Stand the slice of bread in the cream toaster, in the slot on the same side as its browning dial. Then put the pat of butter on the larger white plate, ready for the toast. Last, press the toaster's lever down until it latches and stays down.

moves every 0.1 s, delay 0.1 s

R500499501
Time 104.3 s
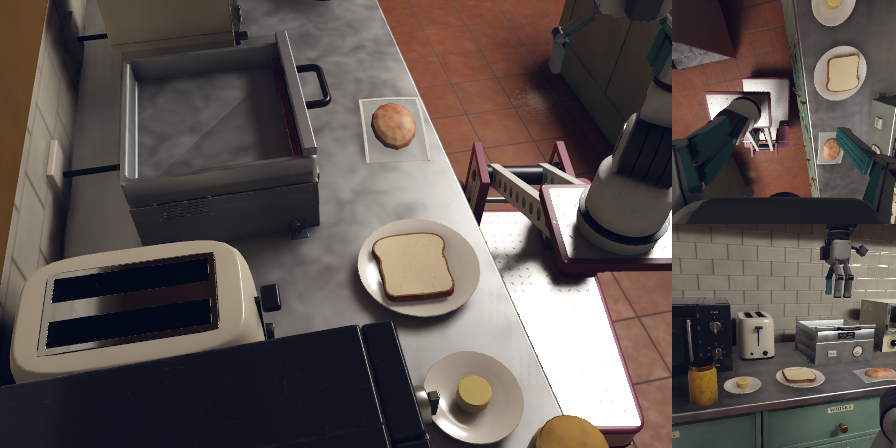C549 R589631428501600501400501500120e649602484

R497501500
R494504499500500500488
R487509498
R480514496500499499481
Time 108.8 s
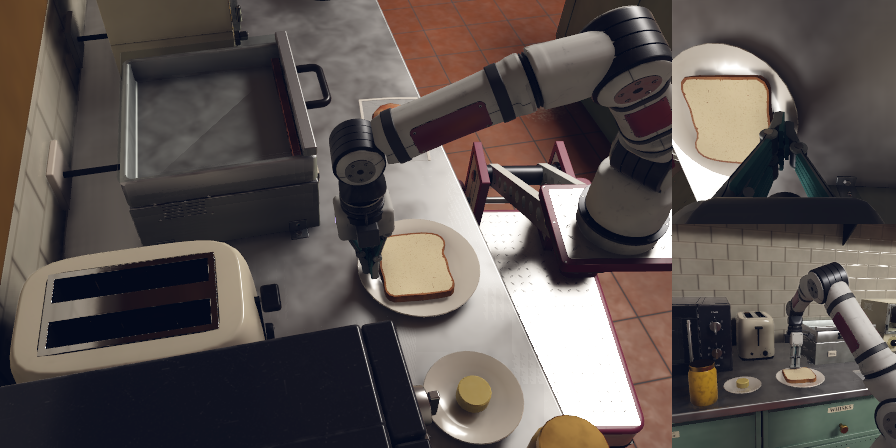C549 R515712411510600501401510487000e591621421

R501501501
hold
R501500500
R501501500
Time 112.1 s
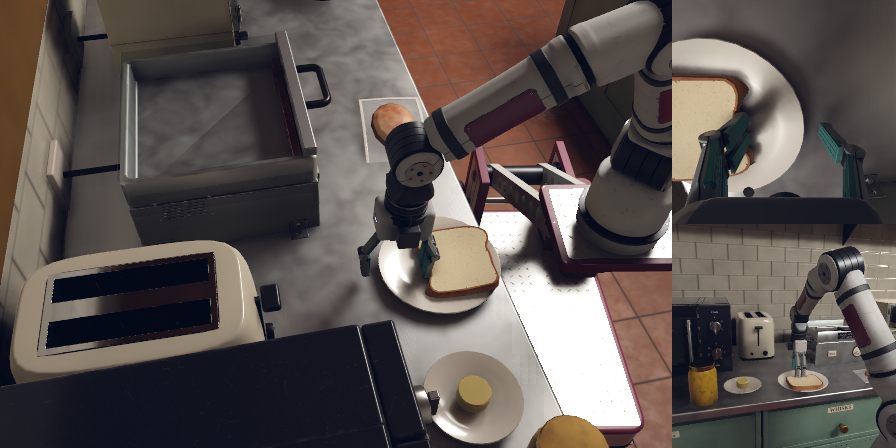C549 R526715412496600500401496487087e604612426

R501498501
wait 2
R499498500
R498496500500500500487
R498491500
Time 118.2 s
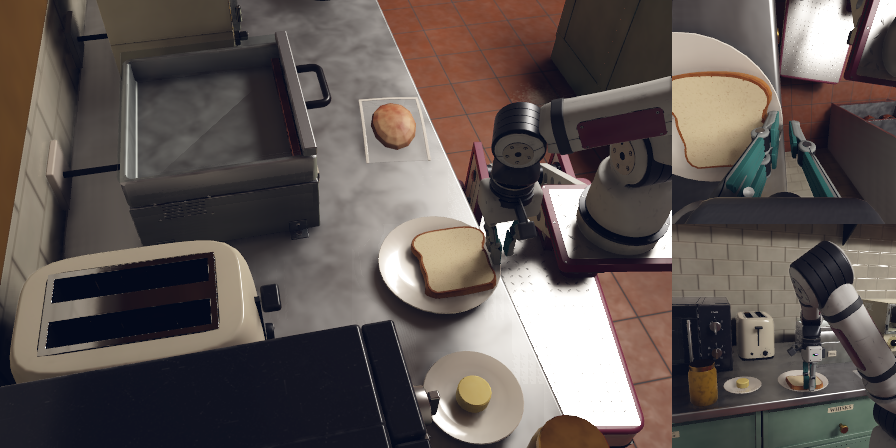C549 R569711418509600501599491514012e643617403

R490501499
R490500499
R490500499
R490501499
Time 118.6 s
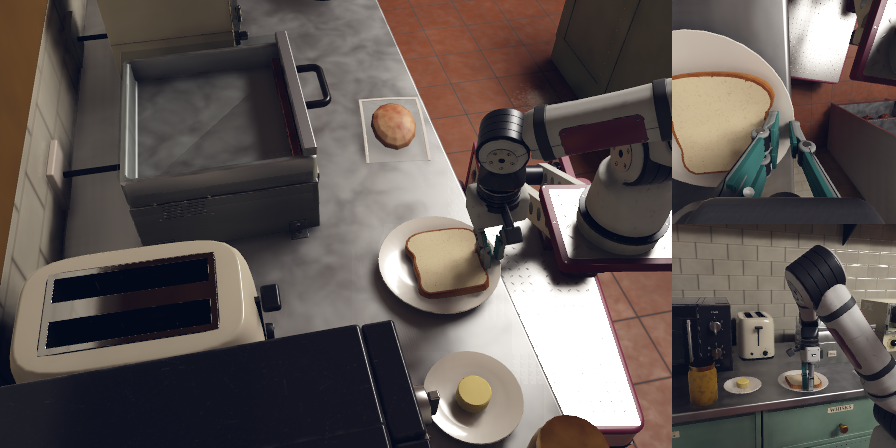C549 R565713417510599501599490514012e637618401

R491501499
R494499500
R497499501
hold
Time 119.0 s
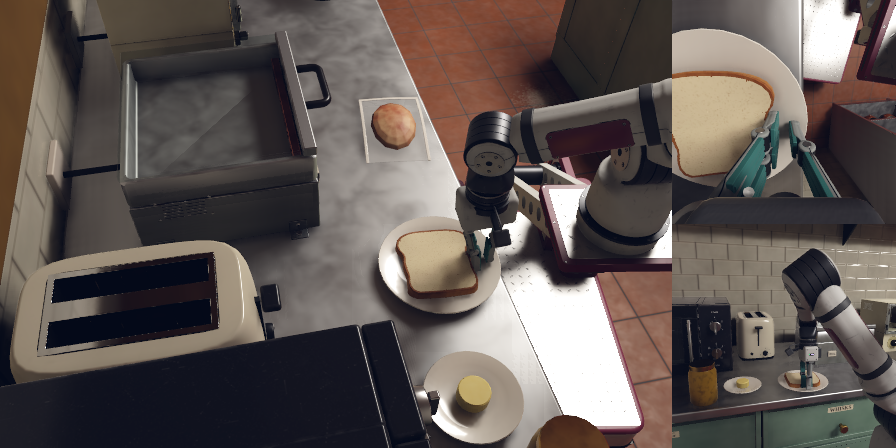C549 R561713417510599501599490513012e634619400

hold
hold
R498499500
R496499500
R493498500
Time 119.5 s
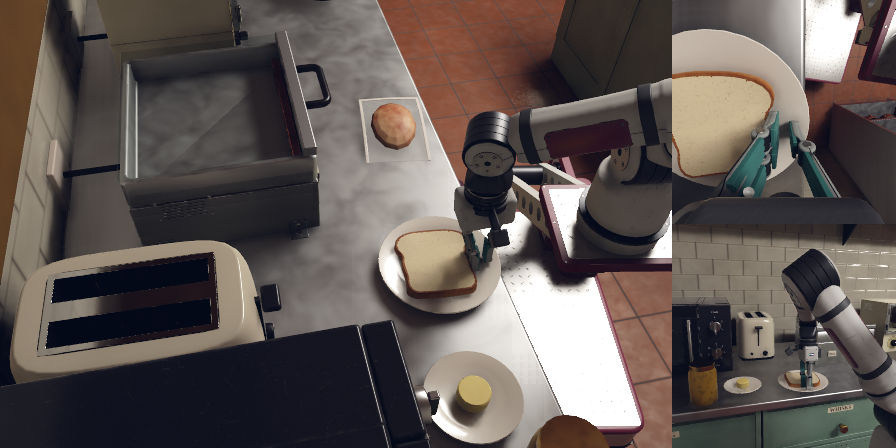C549 R561713417510599501599490513012e634619400

R491498500
R490499499
R490499499
R490499499
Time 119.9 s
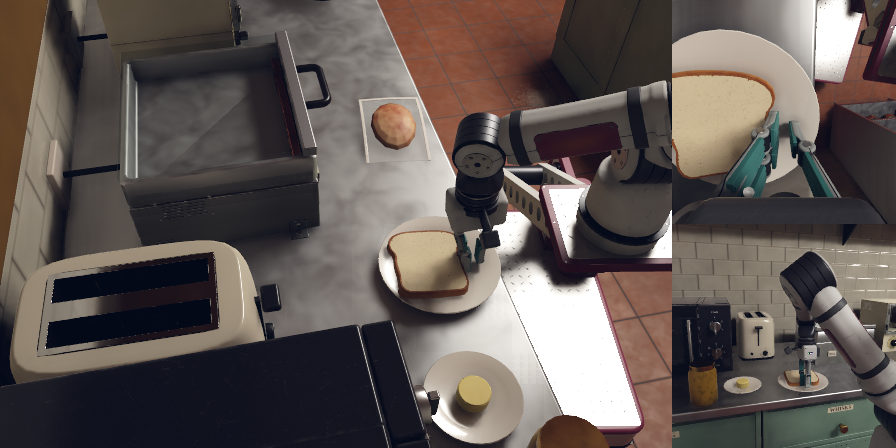C549 R557713416510599502599490513012e630620399

R490499499
R492499499
R495499500
R497499501
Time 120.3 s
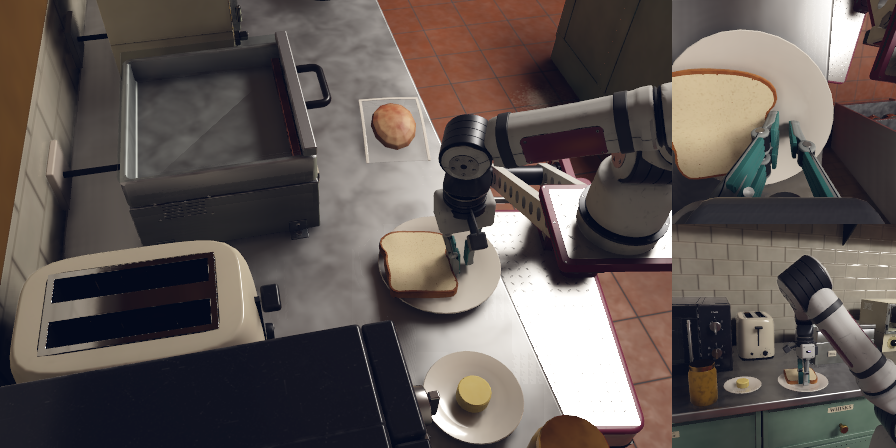C549 R553713416510599502599490513012e626622398

hold
R500498501
hold
hold
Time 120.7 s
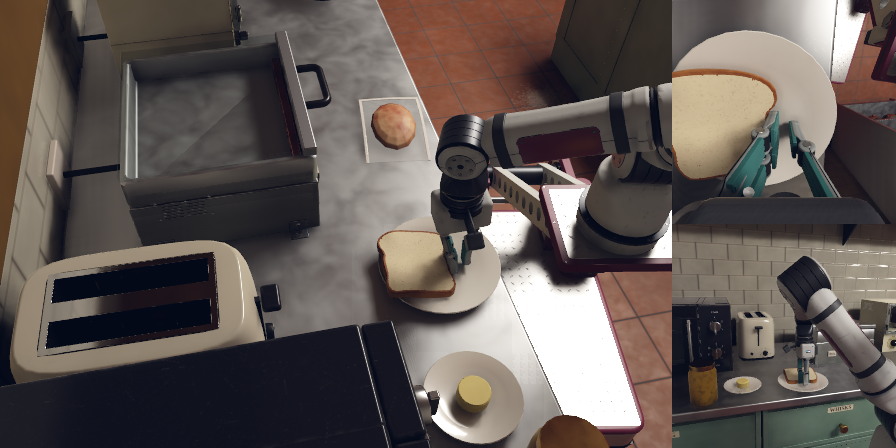C549 R552713416510599502599490513012e626622398

hold
R498499500
R496499500
R494499500
R493499500
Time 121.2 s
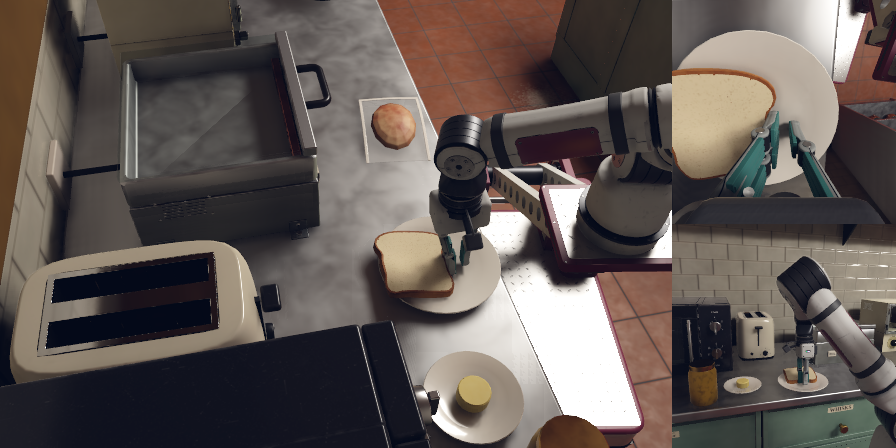C549 R551713415510599502599490514012e625622398

R493498499
R495498500
hold
R500499501
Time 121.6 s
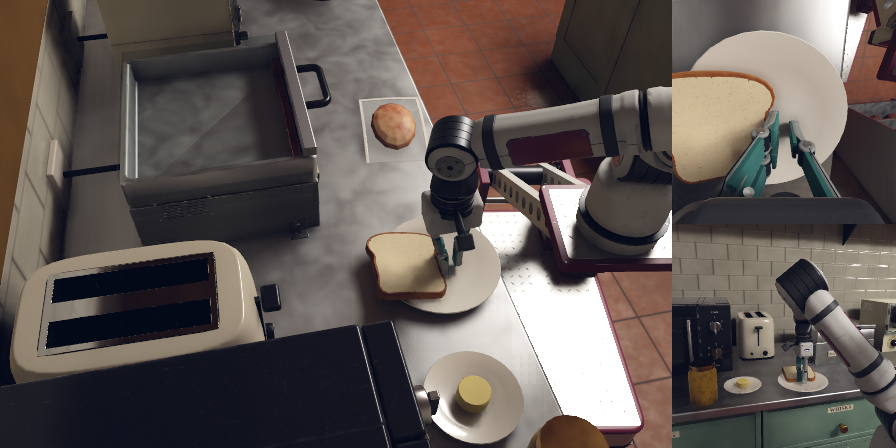C549 R548713415510599502599490513012e622623398

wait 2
R502496501
R503493501500500501500
R502486501499500504500
R501480501499501506500
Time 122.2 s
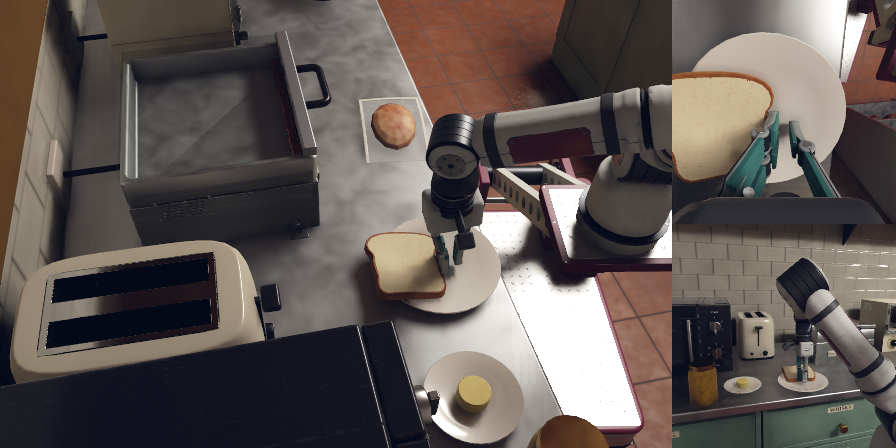C549 R549712415509600501599491514012e625621399

R500481501499501506500
R500485500499500505500
R500491501
R500496501500500501500
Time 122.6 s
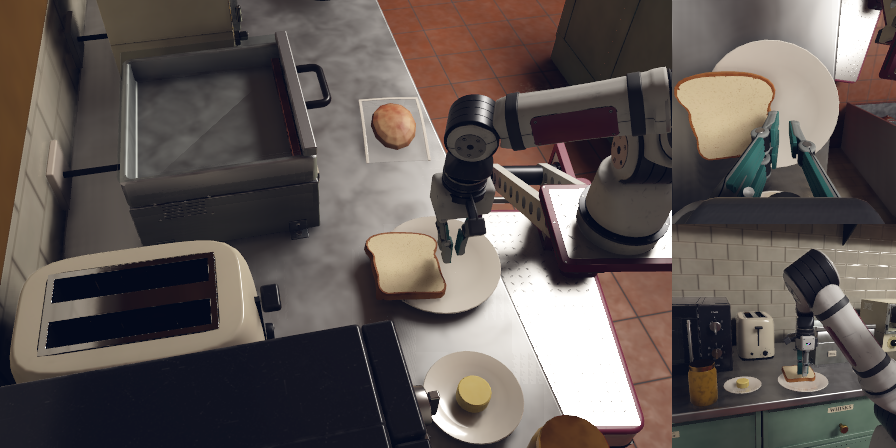C549 R549705415501600500599499513012e630619402

hold
hold
R500499501500489500500
R500499500500475500500e499492511
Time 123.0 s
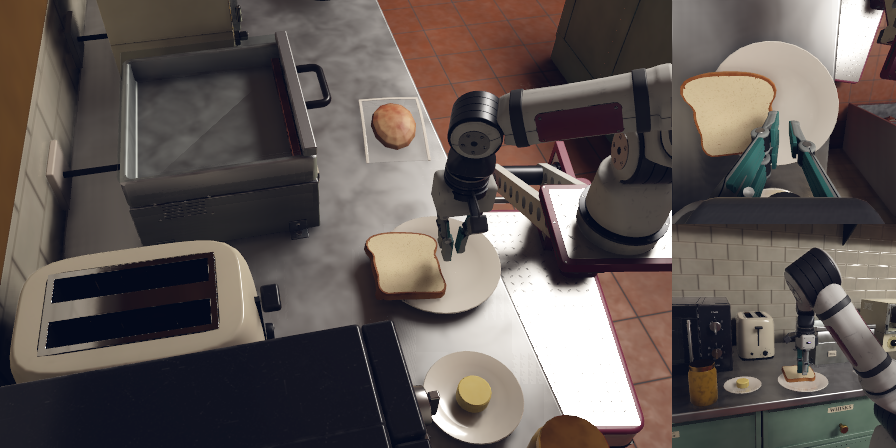C549 R549704415500600500599500513012e631618402

R500498501500464500500
R501498500500458501500
R501498501500455501500
R501498500500454500500
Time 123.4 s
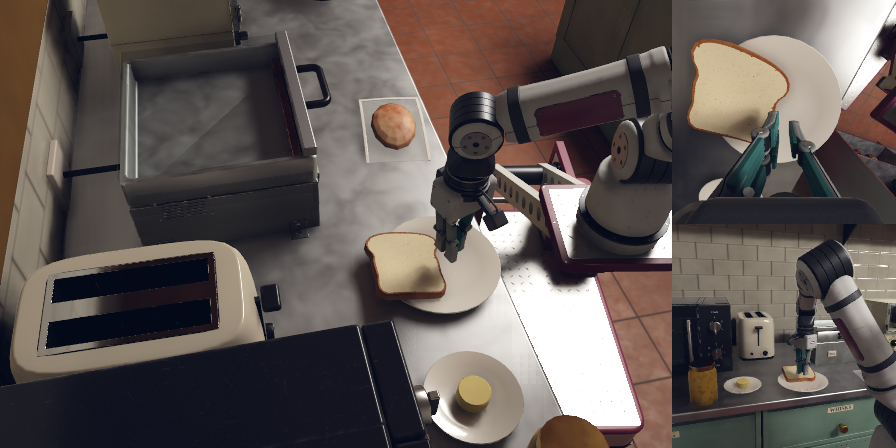C549 R548705415500600500581500559012e630613410

R500498501500454500500
R500498501500454500500
R501498501500454500500
R500498500500454501500e495494518
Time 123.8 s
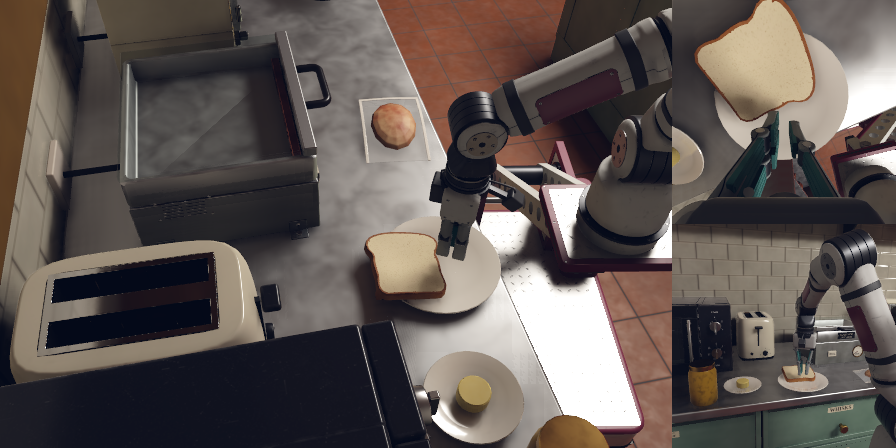C549 R549705415500600500515500599012e627606425

R500498501500454501500
R501498501500455500500
R500498501500458500500
R499499500500463500500
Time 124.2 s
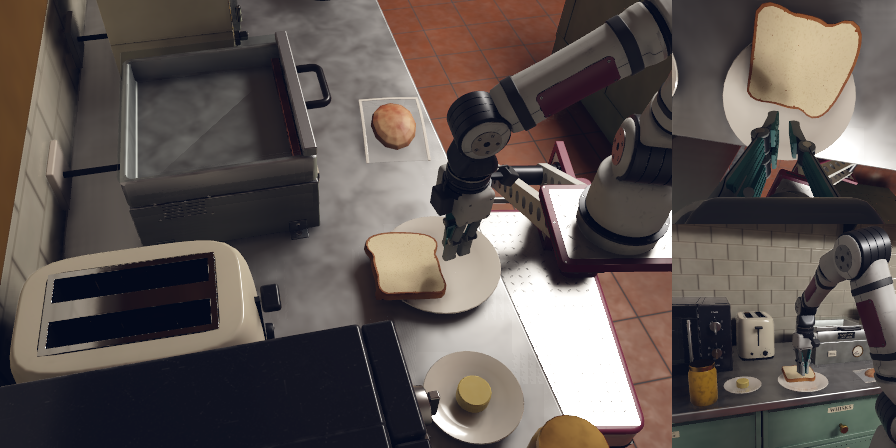C549 R548705415500600500448500586012e625604432

R494498500500470500500
R488498499500478500500
R482499498500481500500
R477499498499481500500
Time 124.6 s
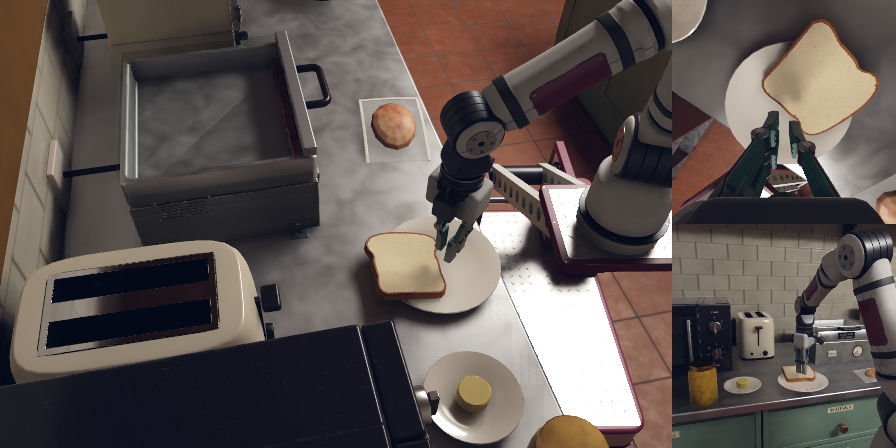C549 R546704415500600500420500559012e623605432

R473498497499482500500
R470498497500482501500
R469500496500481501500
R468500496500481500500
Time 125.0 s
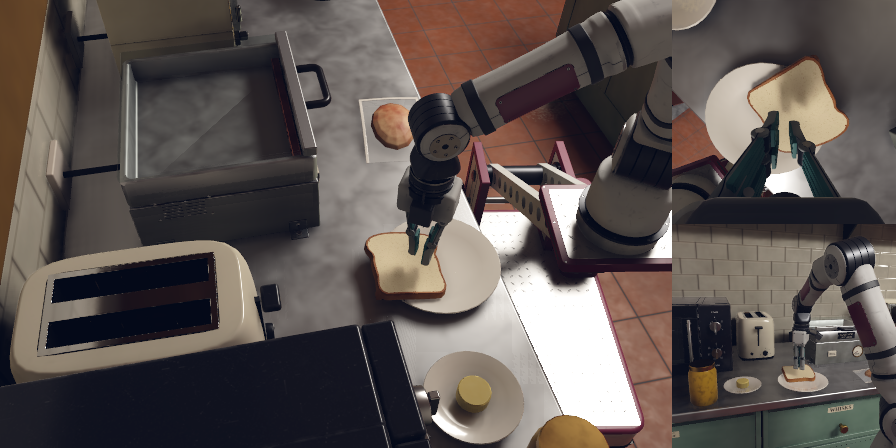C549 R534704413500600500406500534012e614609426

R468500497500481500500
R469500497499482501500
R472501497499484501500
R476501497500486501500e480513493
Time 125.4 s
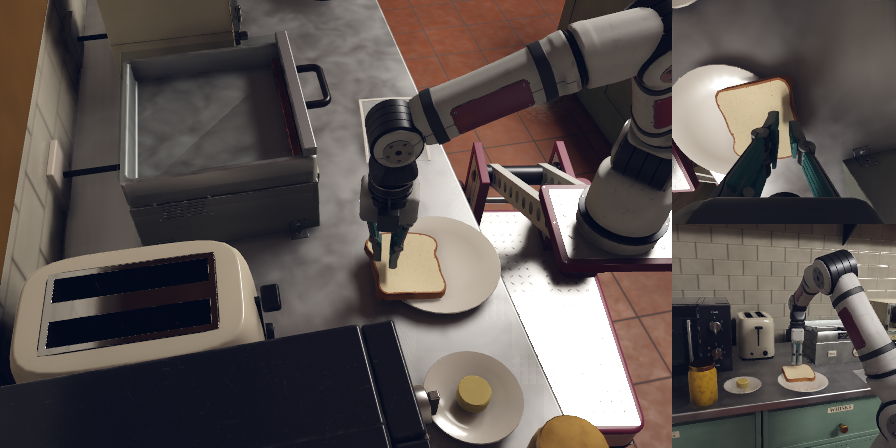C549 R520705411500600500400500506012e601615422

R481500498500489501500e484511494
R486499499499492501500
R492499500
R498499500500499500500
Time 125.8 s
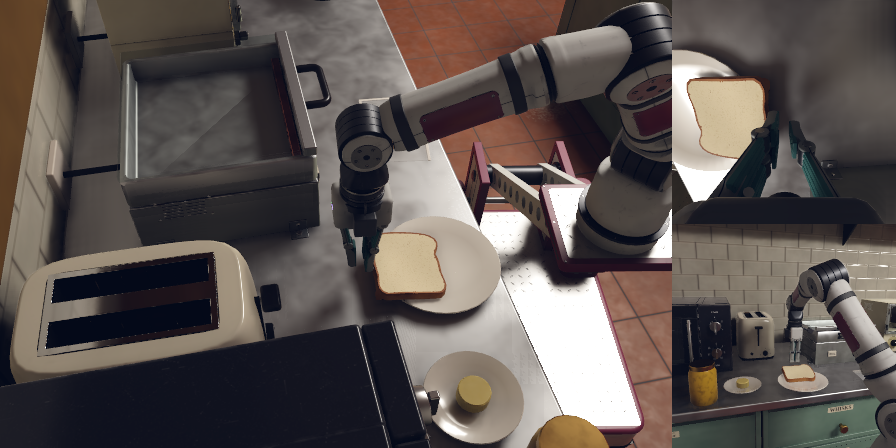C549 R510706410500600500401500488012e594620420

hold
hold
hold
R502498501
hold
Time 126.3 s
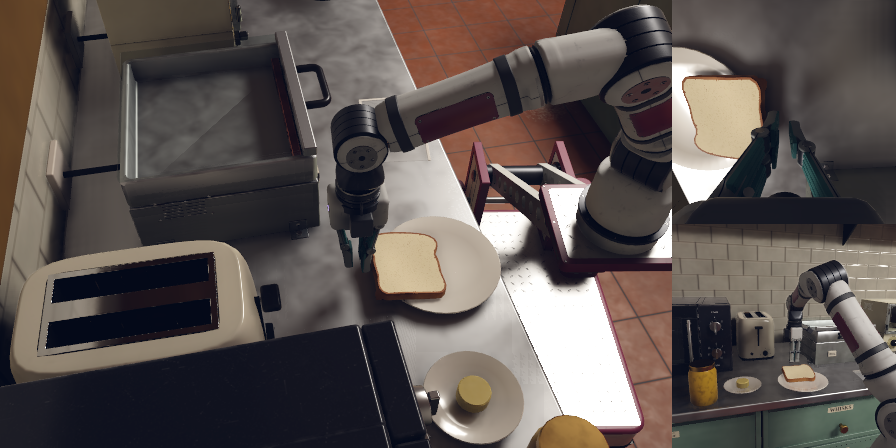C549 R510706410500600500401500487012e593620420

R502497501
hold
hold
hold
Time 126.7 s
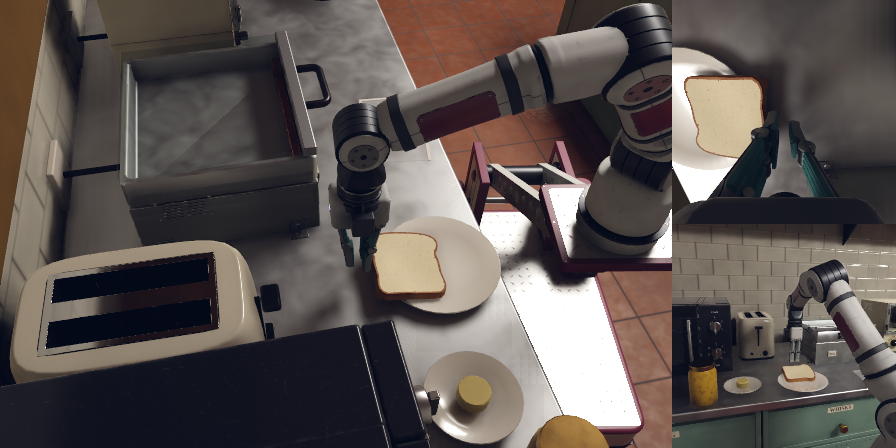C549 R510706410500600500401500487012e594620420

R501503501500500502500
R501507501499500503500
R501510500499500504500
R501512500500500504500
R504509501
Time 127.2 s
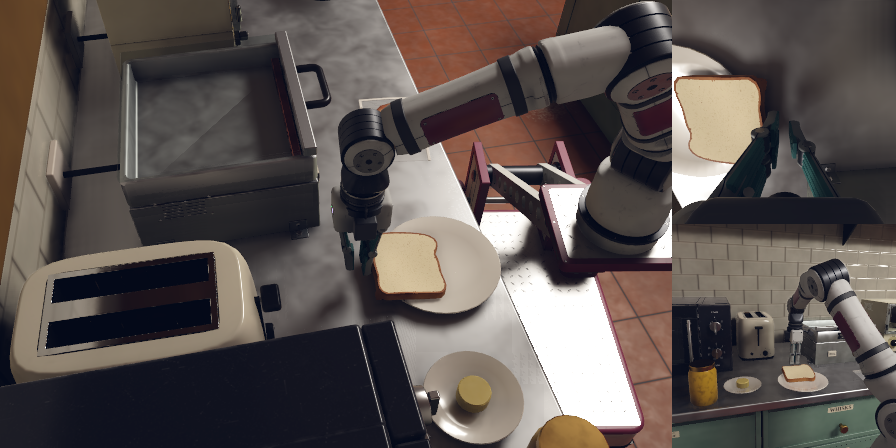C549 R510709410496600499401496487012e595619420

R507503502500500501500
R508499502
R509498502
R510497502
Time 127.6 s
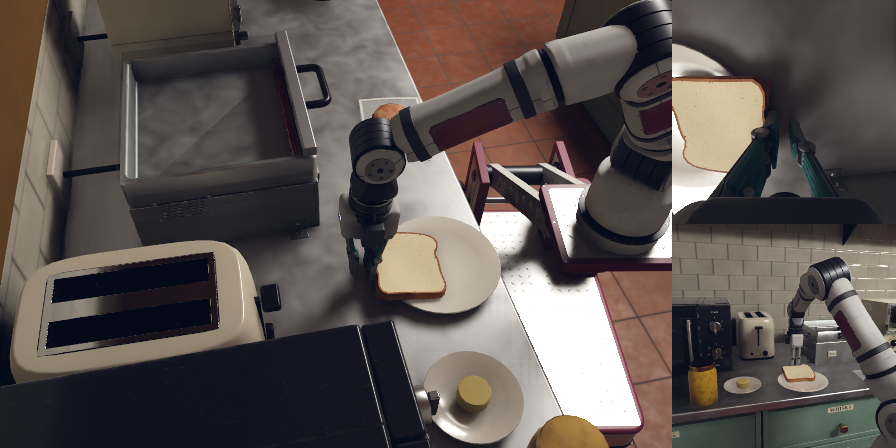C549 R512712410494600499401494487012e597618420

R510497502
R509498502
R509498502
R509498502
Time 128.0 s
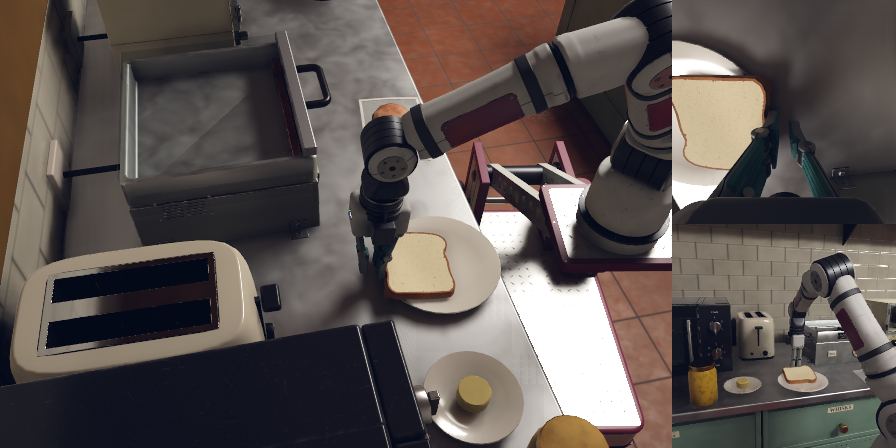C549 R517712411494600499401494487012e601615422

R509497501
R508497501
R505498502
R503498501
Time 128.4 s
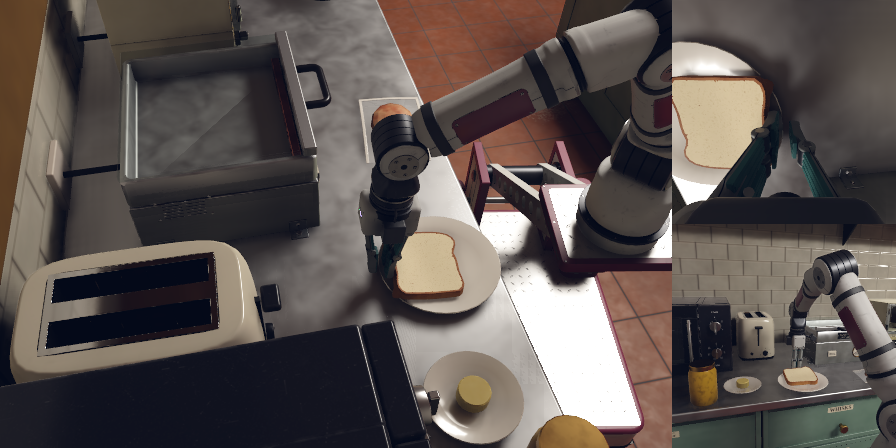C549 R520711411494600499401494487012e603614423

hold
R501499501
hold
hold
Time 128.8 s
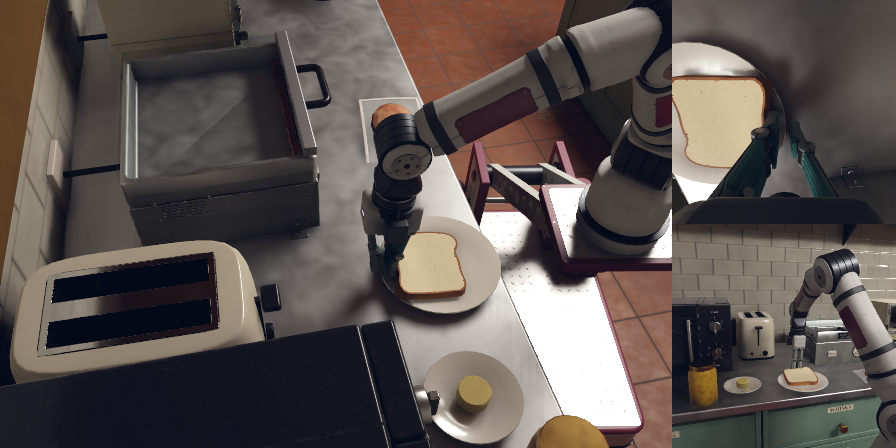C549 R520711411494600499401494487012e603614423

hold
R502498501
R503498501
R505498501
R506498501
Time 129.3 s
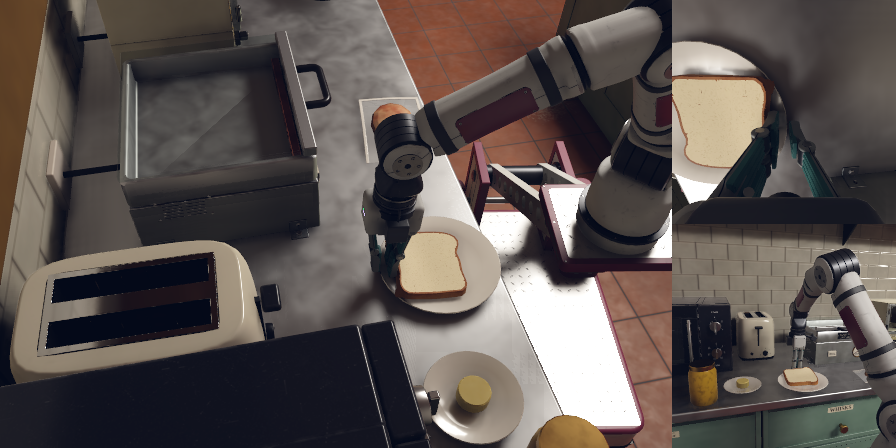C549 R521711412494600499401494487012e604613423

R507498502
R507499502
R505499501
R503498501
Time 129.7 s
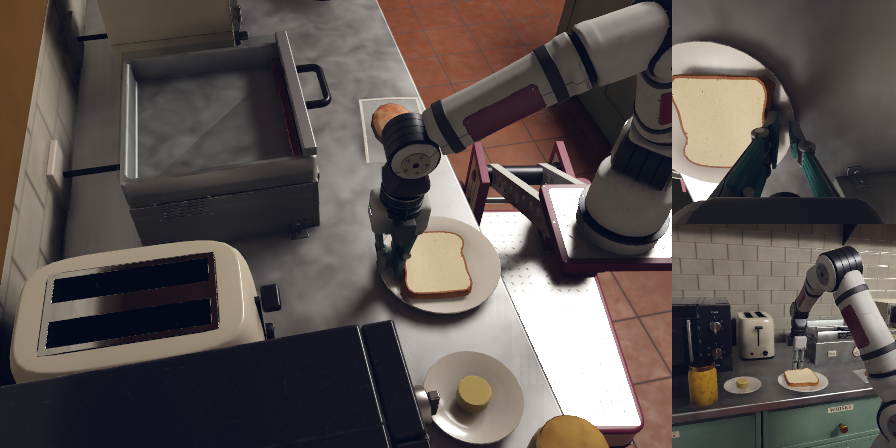C549 R524711412494600499401494487012e606612424

R502498501
hold
hold
R501500501500500502500
R502501501499500503500
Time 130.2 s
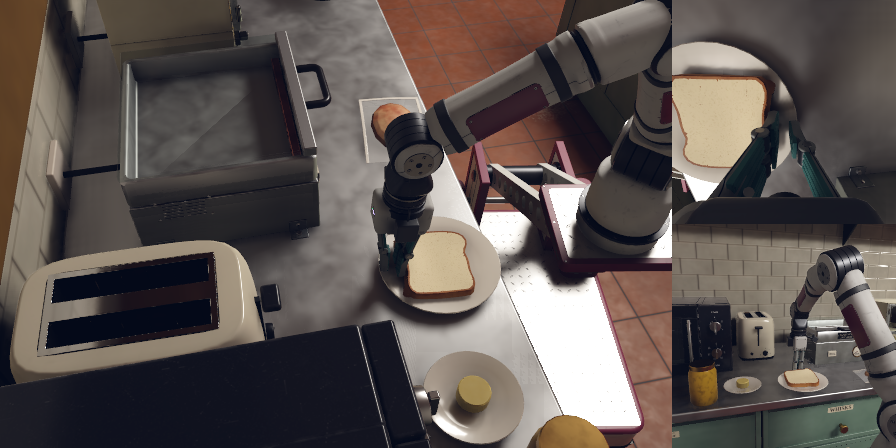C549 R524711412494600499401494487012e606612425

R505502501499500503500
R507502502
R510501502
R511500503
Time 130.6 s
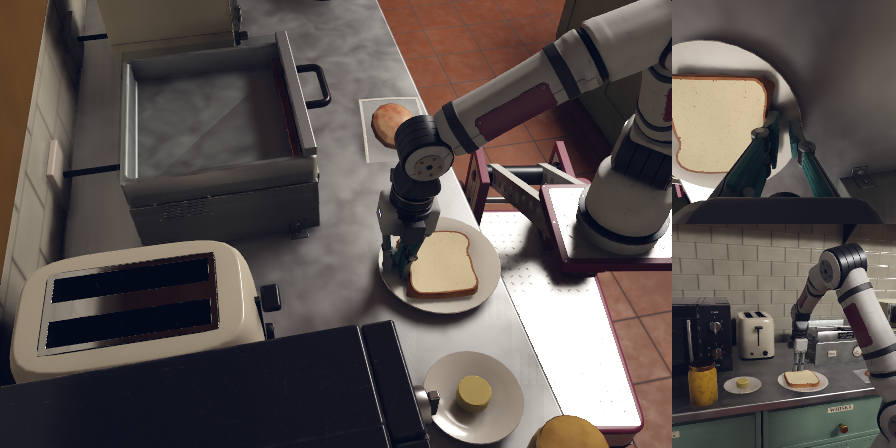C549 R526713412490600499401490487012e608611426

R512500503
R512500502
R512500502501500498500
R512500502501500496500
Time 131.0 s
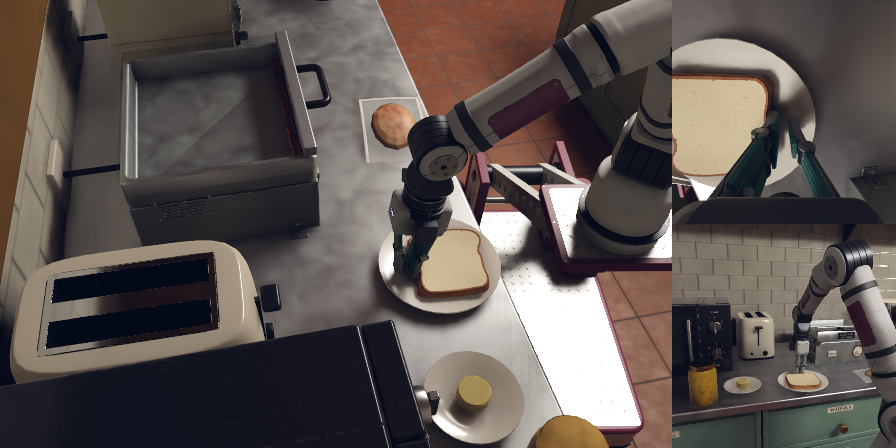C549 R531714413491600499401491487012e612609428

R510500502500500496500
R507499502500500497500
R504498501
hold
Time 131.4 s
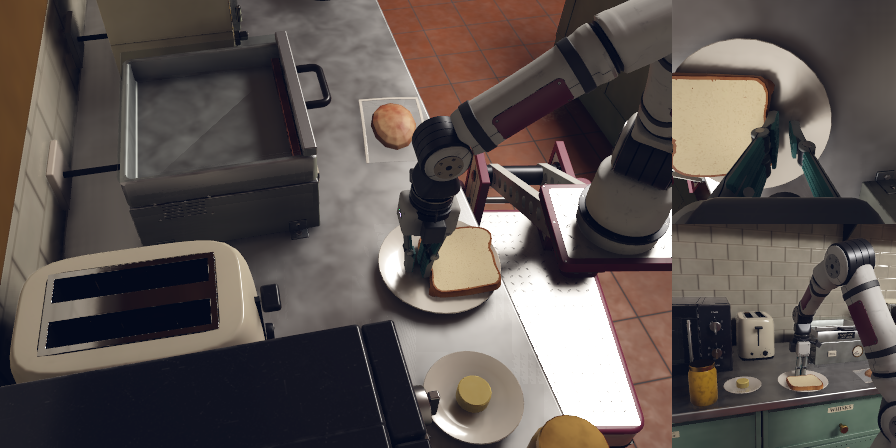C549 R535714414496600499401496487012e612608428

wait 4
R500499501
hold
hold
hold
R503499501
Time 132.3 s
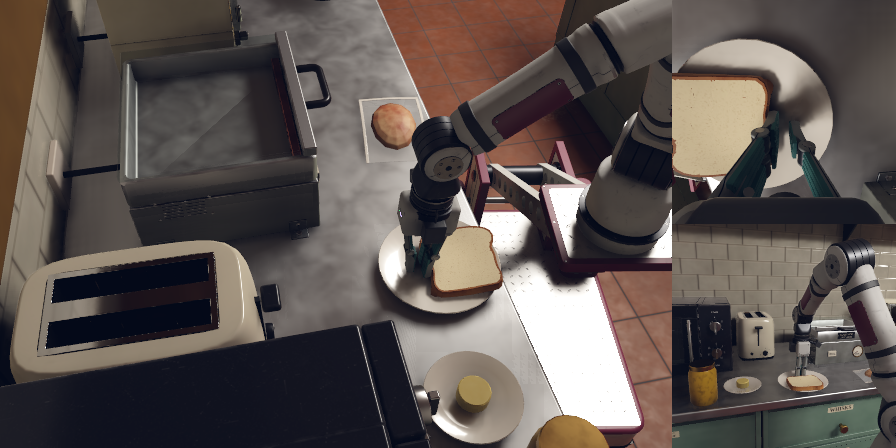C549 R535714414496600499401496487012e612608428

R507499501
R511498502
R513498503e510496503
R514498503
